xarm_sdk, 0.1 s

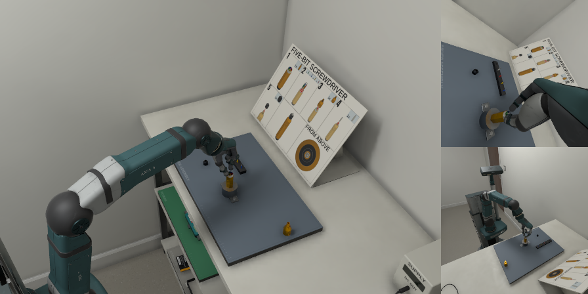R 583 66 116, 9 -20 -98, 92 39 0, 3, tips 15 34 124, 16 60 126, 6 44 72. Camera 4 -702 1068, 43 60 -67, 82 -57 1
arm.set_servo_cartesian([582.9, 66.1, 116.4, 179.8, 12.4, 112.7])
arm.set_gripper_position(25)
arm.move_thumb(14.7, 33.9, 124.5)
arm.move_index(15.5, 59.8, 125.6)
arm.move_middle(6.4, 43.8, 71.6)

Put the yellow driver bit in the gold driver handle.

arm.set_servo_cartesian([582.9, 66.1, 116.3, 179.8, 12.3, 112.8])
arm.set_gripper_position(36)
arm.move_thumb(14.7, 33.0, 124.5)
arm.move_index(15.5, 60.9, 125.6)
arm.move_middle(6.4, 43.7, 73.5)
